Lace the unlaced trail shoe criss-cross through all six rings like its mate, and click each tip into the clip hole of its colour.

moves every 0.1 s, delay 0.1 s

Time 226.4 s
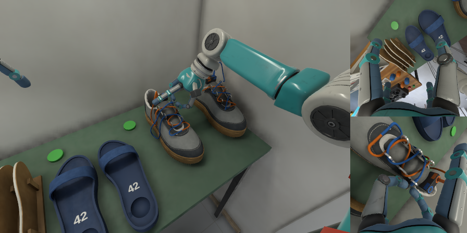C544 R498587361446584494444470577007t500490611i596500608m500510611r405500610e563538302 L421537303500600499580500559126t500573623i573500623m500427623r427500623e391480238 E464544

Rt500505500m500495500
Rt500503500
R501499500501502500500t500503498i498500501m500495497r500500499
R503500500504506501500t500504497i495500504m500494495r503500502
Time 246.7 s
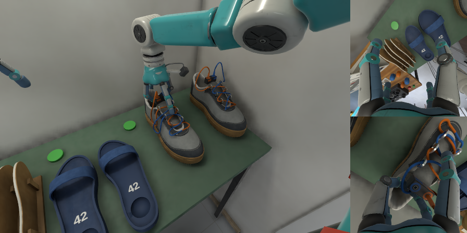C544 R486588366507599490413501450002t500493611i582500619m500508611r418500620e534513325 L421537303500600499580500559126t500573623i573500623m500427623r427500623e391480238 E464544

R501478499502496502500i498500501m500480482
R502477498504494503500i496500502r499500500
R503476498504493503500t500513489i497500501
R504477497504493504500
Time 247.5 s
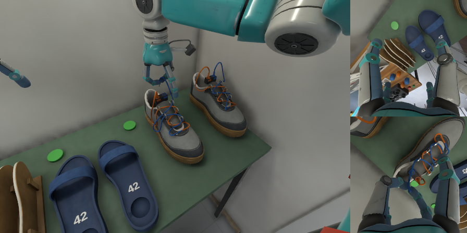C544 R487570366500600500422501437001t500493611i576500622m500508611r417500619e549516328 L421537303500600499580500559126t500573623i573500623m500427623r427500623e391480238 E464544

hold
hold
hold
hold
hold
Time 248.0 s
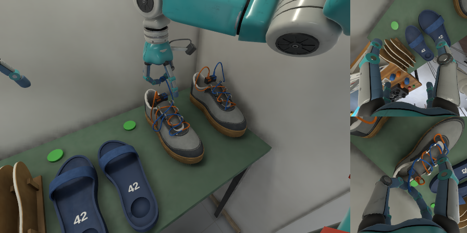C544 R487570365500600500422500437001t500493611i576500622m500508611r417500619e549516328 L421537303500600499580500559126t500573623i573500623m500427623r427500623e391480238 E464544

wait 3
R501498499501499500500
R500494500503495499500e499502498
R499487503506489498500e499502498
R499479505510482498500e502502498
R500472509514477499500e508503498
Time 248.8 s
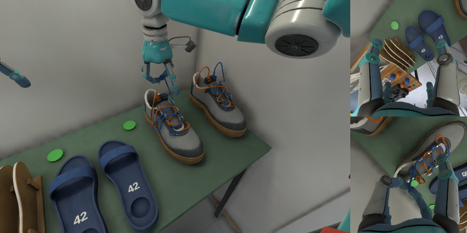C544 R486568366501600505427504431001t500493611i576500622m500508611r417500619e549517328 L421537303500600499580500559126t500573623i573500623m500427623r427500623e391480238 E464544

R503467510516474500500e513505498
R507464511517473502500e519507497
R511461512518473503500e523509495
R514458512518475505500e525510493
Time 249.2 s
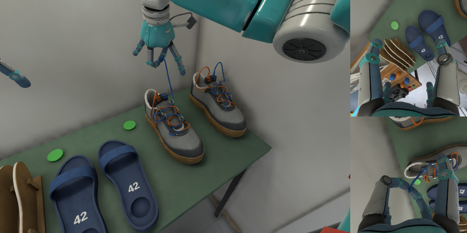C544 R487555371495596527457522412001t500493611i575500622m500508611r417500619e554519327 L421537303500600499580500559126t500573623i573500623m500427623r427500623e391480238 E464544

R516459510516478506500e525510491
R518461508514481506500e523509491
R516468506510485506500e517507492
R512476504507490504500e511505494
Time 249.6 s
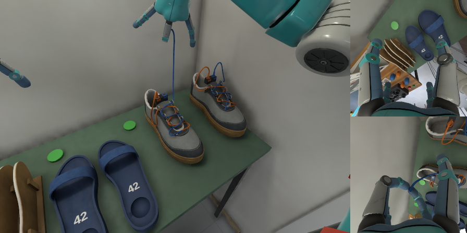C544 R493538377475586544485541410001t500493611i575500622m500508611r417500619e564523324 L421537303500600499580500559126t500573623i573500623m500427623r427500623e391480238 E464544

R507486502504495502500e506503496
R503494500
R501498499
hold
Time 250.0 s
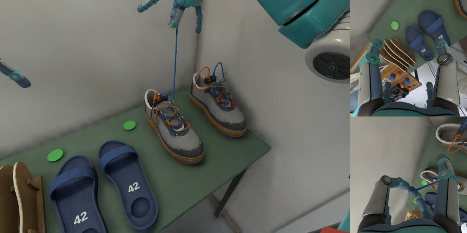C544 R496531378467582547492547412001t500493611i576500622m500508611r417500619e568524322 L421537303500600499580500559126t500573623i573500623m500427623r427500623e391480238 E464544

hold
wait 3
R503507498498497495500
R506517496496493489500
R506521495494491487500
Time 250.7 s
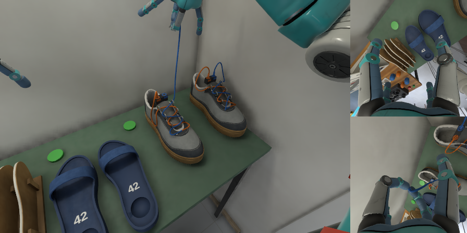C544 R497534378470585544497545411001t500493611i576500622m500508611r417500619e568524322 L421537303500600499580500559126t500573623i573500623m500427623r427500623e391480238 E464544

R504522494494491486500
R503522494494491486500
R501521494494491486500
R500522493494492486500
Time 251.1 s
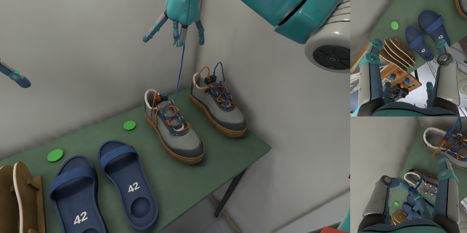C544 R499544375484593533517536408001t500493611i576500622m500508611r417500619e567521325 L421537303500600499580500559126t500573623i573500623m500427623r427500623e391480238 E464544

R498522492495491486500
R496521492495491486500e483499502
R495521492494491487500
R493521491494492487500
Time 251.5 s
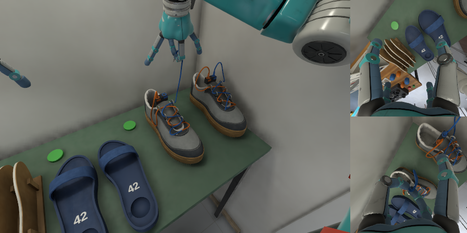C544 R498554372500597524536522409001t500493611i576500622m500508611r417500619e562519327 L421537303500600499580500559126t500573623i573500623m500427623r427500623e391480238 E464544

R493520492495492486500
R492520491494491486500
R491520491495492487500
R489521490497494492500
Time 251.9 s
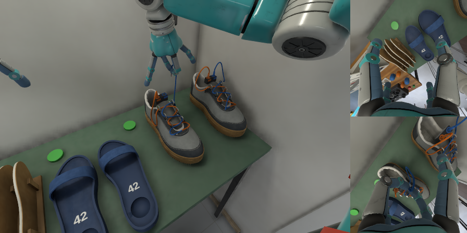C544 R495564368518597516550505414001t500493611i576500622m500508611r417500619e552517328 L421537303500600499580500559126t500573623i573500623m500427623r427500623e391480238 E464544

R488521489498497496500
R490518490
R492514492
R496507496
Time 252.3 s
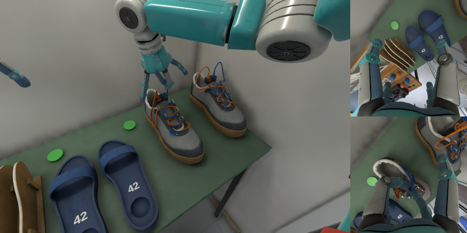C544 R491573364524596515554500416001t500493611i575500622m500508611r417500619e544518326 L421537303500600499580500559126t500573623i573500623m500427623r427500623e391480238 E464544

R499501498
hold
hold
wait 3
R501500500
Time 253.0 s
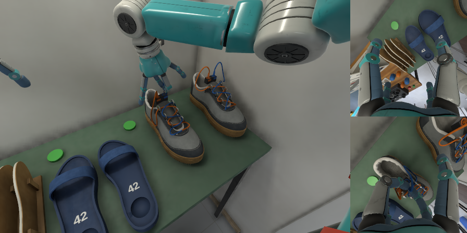C544 R490574363523596515554500416001t500493611i575500622m500508611r417500619e543518325 L421537303500600499580500559126t500573623i573500623m500427623r427500623e391480238 E464544

R501502500499500501500
R501503499
R501503499
R501503499
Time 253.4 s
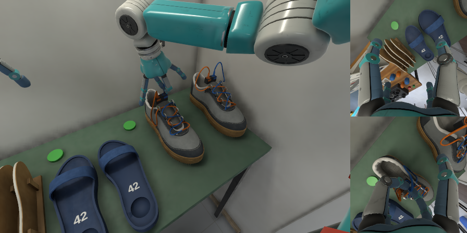C544 R490576364522596514554500416001t500493611i575500622m500508611r417500619e543518325 L421537303500600499580500559126t500573623i573500623m500427623r427500623e391480238 E464544

R500503499
hold
hold
hold
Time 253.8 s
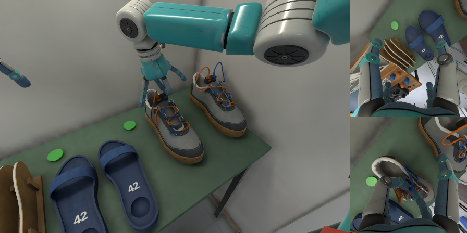C544 R490577364522596514554500416001t500493611i575500622m500508611r417500619e543519324 L421537303500600499580500559126t500573623i573500623m500427623r427500623e391480238 E464544

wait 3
Rt500513488m500480483r499500499
hold
hold
R501503500t500516485m500477478
R501505500t500517484m500476476
